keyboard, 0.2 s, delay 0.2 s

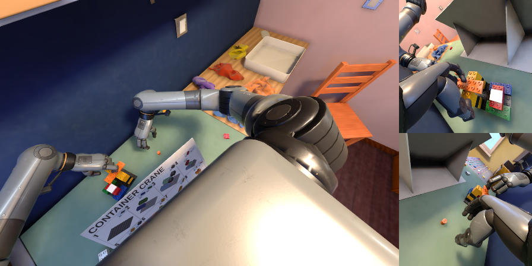R -248 644 334, -2 100 0, -44 -1 -90, 50, tips 17 13 124, 27 80 125, 6 80 125, -13 40 66. L -395 614 170, 0 100 0, -95 0 -32, 26, tips 17 -17 108, 27 -75 109, 6 -44 74, -13 -40 67. Base. Camera 738, 0 86 51, 100 0 0

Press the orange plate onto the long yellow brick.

L> a2 f3 q2 x1
